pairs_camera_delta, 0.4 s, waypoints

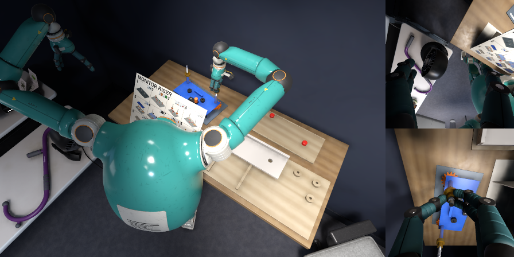R 128 -214 1159, 3 54 84, -53 72 -45, 11, tips 0 -14 145, 12 14 146, -12 13 146. L -515 -270 972, 3 54 84, 99 10 -11, 126, tips 0 75 145, 12 -74 147, -12 -74 147. Base. Camera 1876, -3 -54 -84

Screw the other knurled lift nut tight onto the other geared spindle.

R: position x=+1 y=+3 z=+1 rotation rx=+1.6 ry=+27.8 rz=+43.5 grip=-11 thumb thumb_x=+0 thumb_y=+3 thumb_z=-1 index index_x=+0 index_y=-2 index_z=+0 middle middle_x=+0 middle_y=-2 middle_z=+0 | L: position x=+0 y=+0 z=+0
